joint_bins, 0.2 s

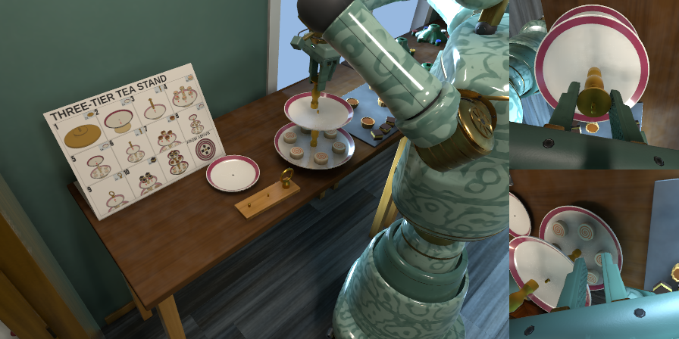R joints 117 58 -108 118 126 -70 85, 449 -174 199, 7 41 -91, -16 -89 -42, 19. L joints 137 6 -115 97 151 -82 152, 421 -14 261, -1 0 -100, 80 -60 -1, 35. Torso joints 293. Base. Camera 119 848 752, 37 -64 -67, -87 -50 0

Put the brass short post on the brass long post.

128 128 128 128 128 128 128 43 128 127 128 128 128 128 129 0 128 128 128 128
